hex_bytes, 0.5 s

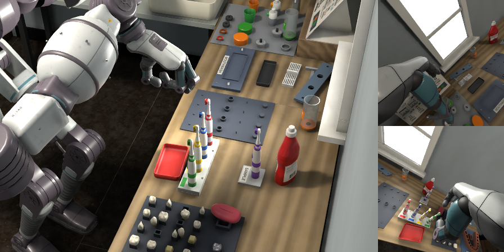R -65 982 1179, 2 100 -1, 91 -2 -40, 27, tips 24 26 133, 25 91 135, 8 55 93. L 239 951 1745, 0 100 0, -83 0 55, 119, tips 21 13 152, 30 -130 154, 6 -130 154. Camera 1269, -1 68 73, 100 2 0

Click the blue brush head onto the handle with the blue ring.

done
